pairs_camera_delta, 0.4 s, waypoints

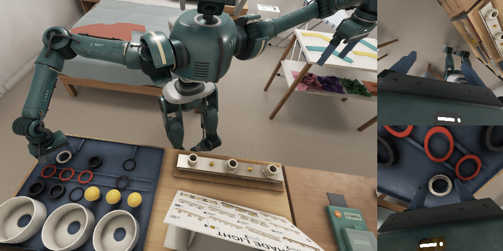R -522 126 738, -6 58 81, -79 47 -40, 68. L 508 -239 628, -7 58 81, -89 33 -32, 110. Base. Camera 736, 7 -58 -81

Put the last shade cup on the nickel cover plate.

R: position x=-1 y=+5 z=+7 rotation rx=-0.1 ry=+0.0 rz=+0.0 | L: position x=+0 y=+0 z=+0
